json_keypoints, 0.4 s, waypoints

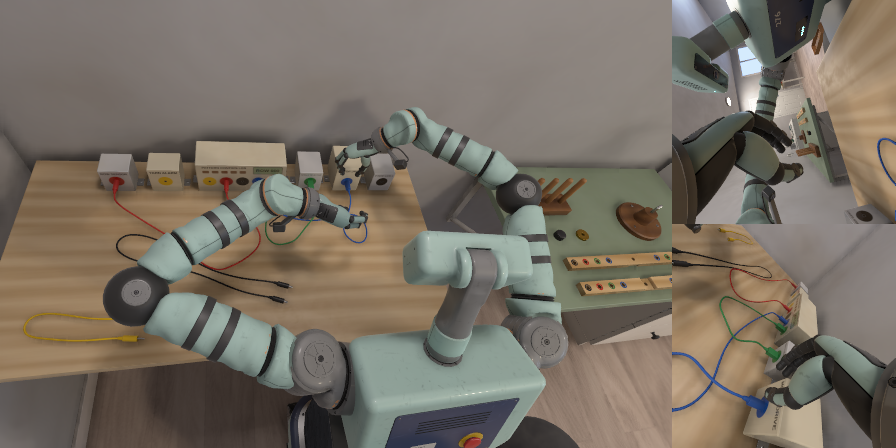R 641 60 921, 0 0 -100, 24 97 0, 26, tips 13 20 104, 18 59 105, 4 59 105. L 466 101 980, 51 -67 -54, 69 69 -21, 26, tips 13 -20 104, 18 -59 105, 3 -59 105. Base. Camera 2 339 1653, 53 -24 -81, -15 -97 19
{"right": {"points": [641.2, 60.1, 1040.8, 635.8, 37.9, 920.8, 646.9, 83.0, 920.9], "thumb": [12.6, 19.9, 104.3], "index": [17.6, 59.1, 105.2], "middle": [3.8, 58.7, 105.2]}, "left": {"points": [404.8, 180.9, 1045.1, 482.1, 116.6, 975.6, 450.3, 84.6, 985.3], "thumb": [12.6, -20.1, 104.4], "index": [17.7, -58.6, 105.0], "middle": [3.1, -59.1, 105.2]}, "base": [0.0, 0.0, 0.000]}

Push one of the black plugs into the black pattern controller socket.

{"right": {"points": [641.1, 60.1, 1040.9, 635.7, 37.8, 920.8, 646.8, 83.1, 920.9], "thumb": [12.5, 19.3, 104.4], "index": [17.6, 59.8, 105.1], "middle": [3.8, 59.5, 105.0]}, "left": {"points": [381.6, 214.2, 1021.7, 433.2, 147.7, 933.2, 388.8, 138.2, 926.3], "thumb": [12.8, -19.4, 104.4], "index": [18.1, -59.1, 104.8], "middle": [3.9, -58.9, 105.1]}, "base": [0.2, 0.9, 0.000]}
